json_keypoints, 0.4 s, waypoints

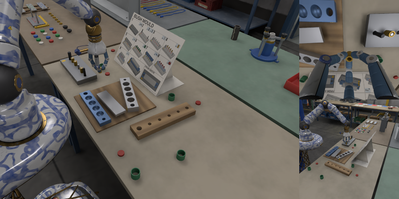R 508 188 103, 1 -1 -100, 67 74 0, 12, tips 0 -13 147, 12 7 146, -13 7 146. Base. Camera -30 -622 707, 57 50 -64, 68 -73 3
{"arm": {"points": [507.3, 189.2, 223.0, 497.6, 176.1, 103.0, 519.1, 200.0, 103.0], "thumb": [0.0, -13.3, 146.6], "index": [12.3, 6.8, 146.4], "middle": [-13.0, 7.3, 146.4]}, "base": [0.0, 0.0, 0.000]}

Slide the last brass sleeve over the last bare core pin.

{"arm": {"points": [494.5, 333.4, 224.9, 488.8, 325.4, 104.9, 502.2, 340.2, 105.0], "thumb": [0.0, -2.6, 141.4], "index": [-1.2, -1.0, 138.5], "middle": [1.1, -0.1, 138.5]}, "base": [0.1, 0.1, 0.000]}
